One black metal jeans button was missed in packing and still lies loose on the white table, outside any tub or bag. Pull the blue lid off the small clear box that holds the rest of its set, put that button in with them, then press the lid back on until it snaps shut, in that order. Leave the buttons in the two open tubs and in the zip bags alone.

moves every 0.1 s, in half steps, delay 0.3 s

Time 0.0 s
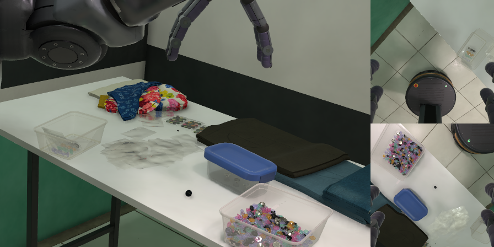C521 R520573534500600500400500491151t522413676i522587676m478587676r478413676e533501429 L392568603500600500600500509151t522588676i522412676m478412676r478588676e324505519

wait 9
R501502502t500501500i500499500m500499500r500501500 L502502499500504500500t500499500i500501500m500501500r500499500
R506510508500496500500t500509500i500491500m500491500r500509500 L516508495502524496500t500491500i500509500m500509500r500491500
R513520516500492500500t500512500i500488500m500488500r500512500 L532516492504548492500t500488500i500512500m500512500r500488500
R515526521500490500500t500511500i500489500m500489500r500511500 L542520489505570491500t500489500i500511500m500511500r500489500e487522506
R517526525500490500500t500507499i500490499m500490499r500510499 L548524486508586488500t500493500i500511500m500511500r500489500e489522509
R521530526500488500500t500505500i500489500m500489500r500511500 L554528484513592487500t500495500i500511500m500511500r500489500e488528510
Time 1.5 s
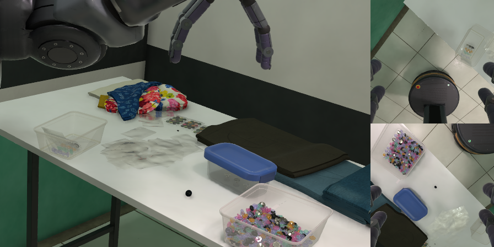C521 R521575535500600500401500489143t522419676i522581677m478581677r478419677e534501430 L394570603502600501600498495144t522582676i522418676m478418676r478582676e323506519

R524534529502486499500t500505500i500496500m500496500r500504500 L562530481514594486500t500495500i500511500m500511500r500489500e489534512
R524540532502484499500t500507500i500495500m500495500r500505500 L566532480516594487500t500494500i500504500m500504500r500496500e494532512
R526542535502484499500t500501500i500496500m500496500r500504500 L567534481520592489500t500493500i500504500m500504500r500496500
R526542535500484500500t500508501i500480500m500480500r500520500 L567534481522592489500t500500501i500504500m500504500r500496500
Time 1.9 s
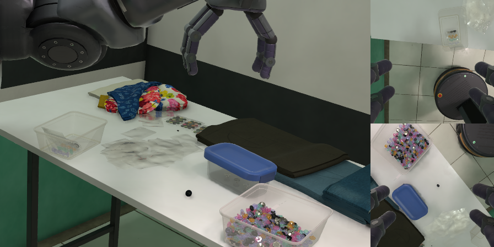C521 R525581541500600500402500480119t522429676i522567676m478567676r478433676e537504435 L406576599512599503575493435119t522571676i522433676m478433676r478567676e321511521

R526542535500484500500t500502500i500499500m500499500r500501500 L566534480525592490500t500492501i500520500m500520500r500480500e497540513
R526542535502484499500t500507500i500494500m500494500r500506500 L566534480530592489500t500497500i500501500m500501500r500499500e503534513
R526542535502484499500t500499499i500508499m500508499r500492499 L567534481530592489500t500496499i500502500m500502500r500498500e504536512
R526542535502484499500 L566532480534590491500i500491500m500491500r500509500e504538512
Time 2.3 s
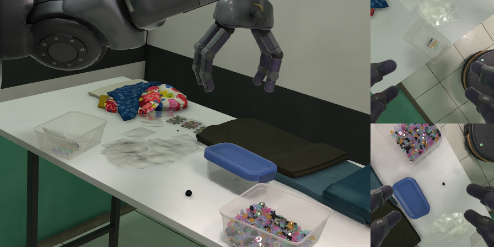C521 R531591548499600499405499468101t522436677i522556676m478556676r478444676e542509443 L422583595523597506513503401108t522566677i522439676m478439676r478561676e321519525

R526542535502484499500t500498500i500506500m500506500r500494500 L566534483536588491500t500500499e507540512
R528542534502484499500 L564534481538588492500e512536511
R528542534502484499500 L566534480541586493500e513534510
R526542535502484499500 L568534478545586495500
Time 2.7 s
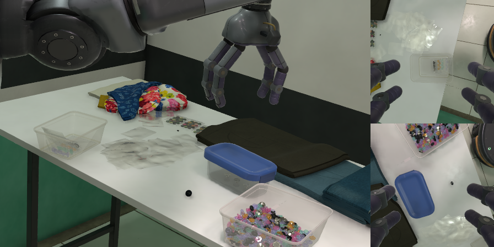C521 R537600557499600499410499456106t522436676i522562676m478562676r478438676e546516452 L437590591535593509447527420101t522561676i522441676m478441676r478559676e322527527

R525544534502484499500 L567534481547584495500
R522544531502484499500 L566534483549582494500e518538509
R520542528502486499500 L563534482552580494500e519532508
R516540523502488499500 L560536482553578495500e521530506
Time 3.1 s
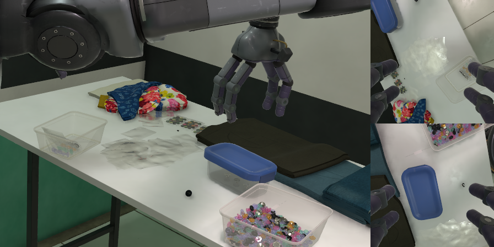C521 R543610564499600499416499445108t522436676i522564676m478564676r478436676e548525459 L453598587545589511413546481104t522561676i522439676m478439676r478561676e325535530

R513540516502490499500 L557538485552574497500e519532505
R509536511502492499500 L549536491552566497500e519528505
R502534506502492499500 L539536494550562498500e514526504
R501528502 L526536500547556498500e508524501
